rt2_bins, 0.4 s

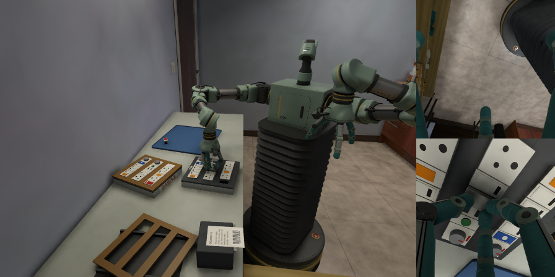R 512 -174 71, 0 0 -100, 52 -86 0, 12, tips 0 -25 147, 7 4 147, -7 4 147. L 356 280 295, 0 0 -100, 0 -100 0, 142, tips 0 82 147, 71 -41 147, -71 -41 147. Base. Camera 1161 496 658, -62 -65 -43, -72 70 -1

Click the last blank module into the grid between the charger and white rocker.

0 126 128 110 128 128 128 235 128 128 128 128 128 128 128 128 128 128 128 128 128 128 128 0 128 128 128 128 128 128 128 128 128 128 128 128
